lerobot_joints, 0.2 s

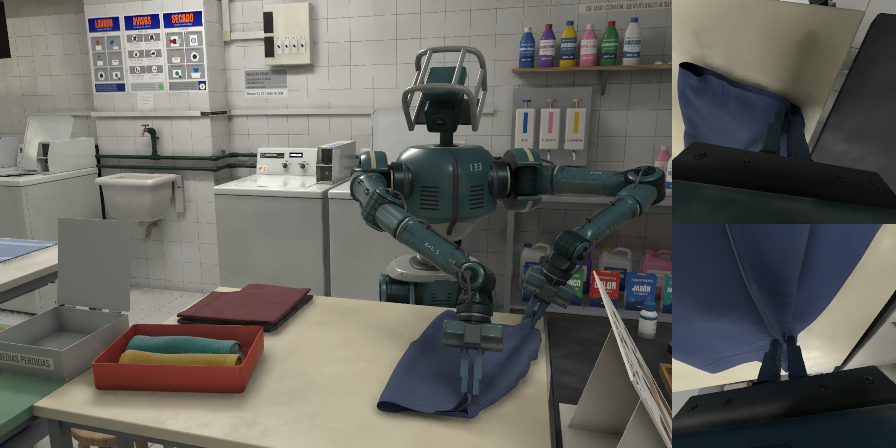R joints 88 1 -119 42 82 -56 -111, 696 -90 855, 48 -15 -87, 30 95 0, 10. L joints 95 49 -116 113 105 -53 -145, 378 134 854, -13 -37 -92, 30 87 -40, 9. Torso joints 373. Base. Camera 1697 -364 1397, -98 3 -22, 3 100 -2
{"right_j1.pos": 88.4, "right_j2.pos": 0.9, "right_j3.pos": -118.7, "right_j4.pos": 41.6, "right_j5.pos": 81.6, "right_j6.pos": -55.8, "right_j7.pos": -111.5, "right_grip.pos": 9, "left_j1.pos": 95.0, "left_j2.pos": 49.2, "left_j3.pos": -116.1, "left_j4.pos": 112.8, "left_j5.pos": 104.8, "left_j6.pos": -53.3, "left_j7.pos": -145.2, "left_grip.pos": 9, "t1.pos": 373.3, "forward.pos": 0.0, "left.pos": 0.0, "turn_left.pos": 0.0}

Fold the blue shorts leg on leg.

{"right_j1.pos": 87.9, "right_j2.pos": -0.2, "right_j3.pos": -118.4, "right_j4.pos": 39.9, "right_j5.pos": 81.7, "right_j6.pos": -56.0, "right_j7.pos": -112.0, "right_grip.pos": 16, "left_j1.pos": 96.0, "left_j2.pos": 48.8, "left_j3.pos": -116.6, "left_j4.pos": 112.9, "left_j5.pos": 103.7, "left_j6.pos": -54.5, "left_j7.pos": -143.8, "left_grip.pos": 18, "t1.pos": 373.3, "forward.pos": 0.0, "left.pos": 0.0, "turn_left.pos": 0.0}
